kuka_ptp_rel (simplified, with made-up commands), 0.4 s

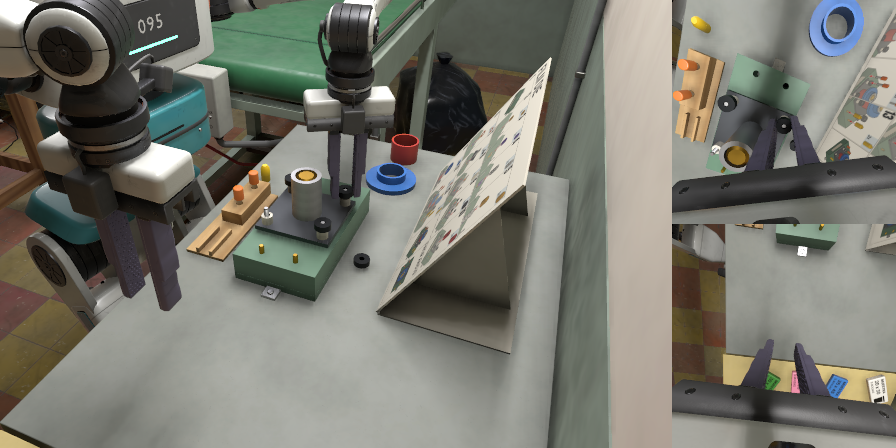R joints 133 51 -124 93 -65 90 114, 469 -321 188, 0 0 -100, 99 17 0, 35. L joints 100 23 -94 93 -81 90 -160, 464 73 93, 0 0 -100, 75 66 0, 24. Torso joints 329. Base. Camera 836 -555 577, -42 68 -61, 84 54 2

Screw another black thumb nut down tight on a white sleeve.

R: PTP_REL {A1 0.05, A2 0.04, A3 0.00, A4 0.07, A5 -0.01, A6 0.01, A7 0.03}
L: PTP_REL {A1 0.24, A2 0.19, A3 -0.24, A4 0.30, A5 0.15, A6 -0.18, A7 6.49}
L: GRIP(35.1)
